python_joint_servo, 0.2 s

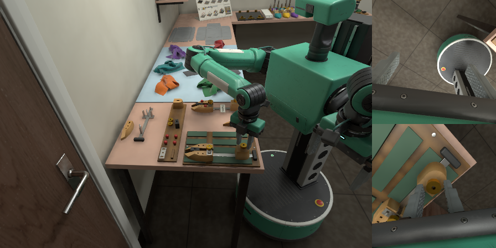R joints 103 4 -88 100 -77 90 -109, 441 115 903, 0 0 -100, -44 90 0, 32. L joints 149 73 -114 117 120 -112 46, 398 399 1058, 0 0 -100, 0 -100 0, 110. Torso joints 454. Base. Camera 828 599 1492, -25 -74 -63, -93 37 -7
right.servo_j([1.806, 0.067, -1.541, 1.749, -1.340, 1.572, -1.909])
right.gripper.move(0.032)
left.servo_j([2.601, 1.281, -1.994, 2.039, 2.088, -1.950, 0.797])
left.gripper.move(0.110)
torso.move(0.454)
base.move(0.000, 0.000, 0.000)

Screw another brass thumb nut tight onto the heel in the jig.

right.servo_j([1.770, 0.061, -1.511, 1.745, -1.369, 1.612, -2.372])
